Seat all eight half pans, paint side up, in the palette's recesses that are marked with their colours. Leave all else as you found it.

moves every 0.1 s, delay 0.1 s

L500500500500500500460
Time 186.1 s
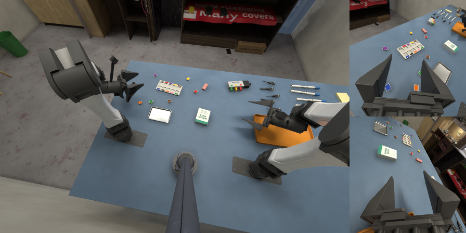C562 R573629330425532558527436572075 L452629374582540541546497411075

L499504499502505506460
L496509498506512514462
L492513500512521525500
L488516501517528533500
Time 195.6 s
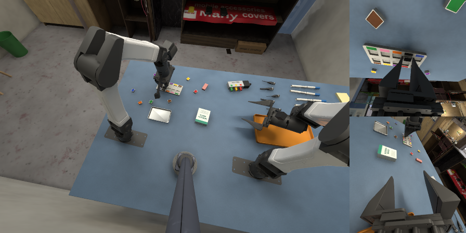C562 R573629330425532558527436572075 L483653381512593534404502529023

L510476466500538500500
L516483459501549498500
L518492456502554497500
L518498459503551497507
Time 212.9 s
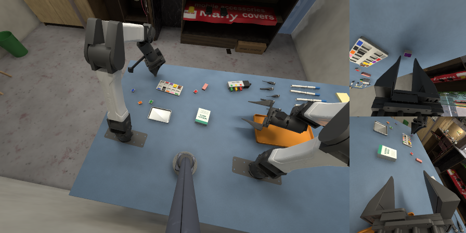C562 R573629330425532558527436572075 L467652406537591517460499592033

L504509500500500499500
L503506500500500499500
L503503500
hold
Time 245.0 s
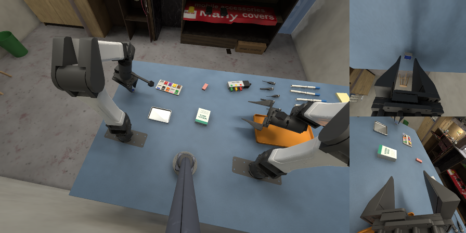C562 R573629330425532558527436572075 L436653379470594518464506407033

hold
hold
L499501501500499501483
hold
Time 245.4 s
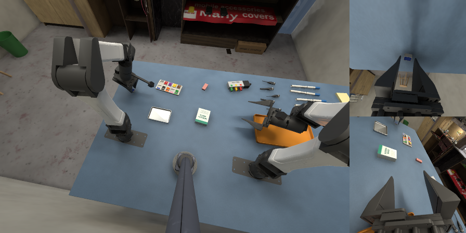C562 R573629330425532558527436572075 L436654379470594518464507407033

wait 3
L498501501501499501497
hold
hold
L505491494496508499500
L514481489492518498500
L526476491488532497500
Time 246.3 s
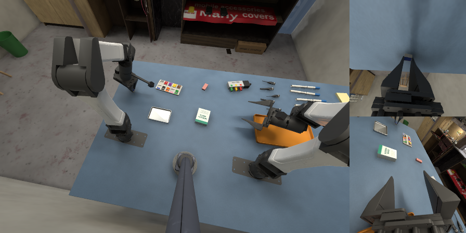C562 R573629330425532558527436572075 L437654379470594518464506407018

L536477494485545496500
L541483496483555498500
L543488497482561500500
L542493497482564502500
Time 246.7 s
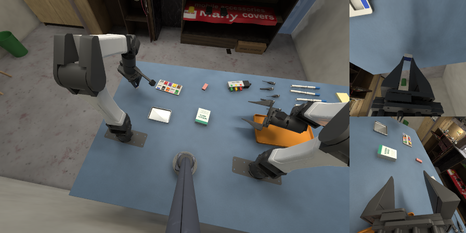C562 R573629330425532558527436572075 L445647380478596519436500423018

L540496498483564505500
L537499500484562508500
L534501502487558511500
L531503503489551511500
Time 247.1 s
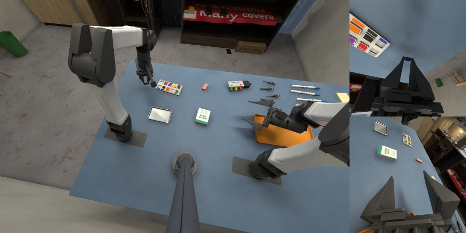C562 R573629330425532558527436572075 L459645381485597517404490473018

L528505504492543511500
L525507507495534509500
L522509508498526507500
L518510508500516504500
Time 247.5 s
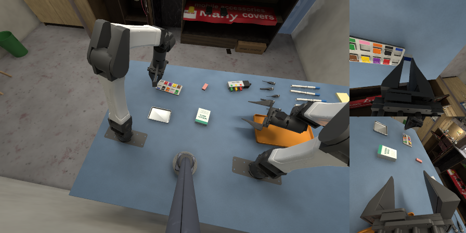C562 R573629330425532558527436572075 L471647383484597516403481518018

L515511506501508502500
L509508505
L505505503501500501500
hold
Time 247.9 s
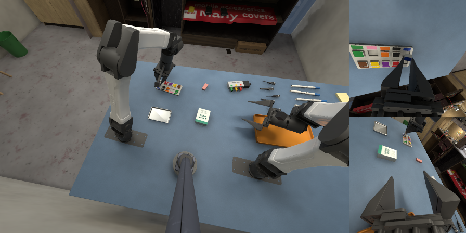C562 R573629330425532558527436572075 L476650384484597517407479531018

hold
hold
hold
L498503501500500500500
L497506500499501500500
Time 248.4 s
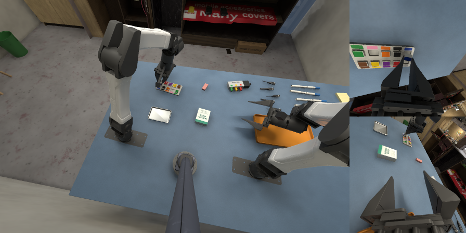C562 R573629330425532558527436572075 L476650384483597517407479531018

L497508500
L498509499
L501506500499500499500
L504503501
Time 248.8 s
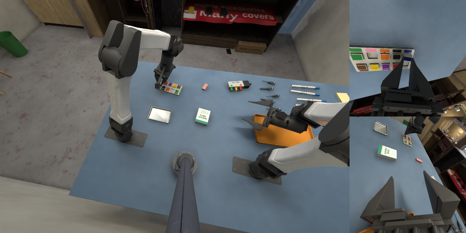C562 R573629330425532558527436572075 L475652384483597516407479531018

L506501502
L507501504
L507502507503500496500
L508503509506501491500
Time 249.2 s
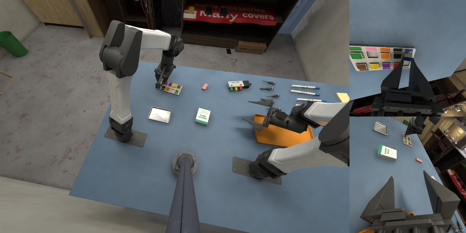C562 R573629330425532558527436572075 L477652384484597516407479531018

L509503509509502485500
L510500510513503479500
L509500509514503477500
L507499507514503477500
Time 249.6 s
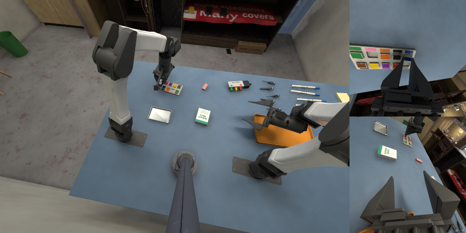C562 R573629330425532558527436572075 L476653385493597522406487530018

L505499505512503481500
L503499502509502485500
L501500500
L499500499502501495500
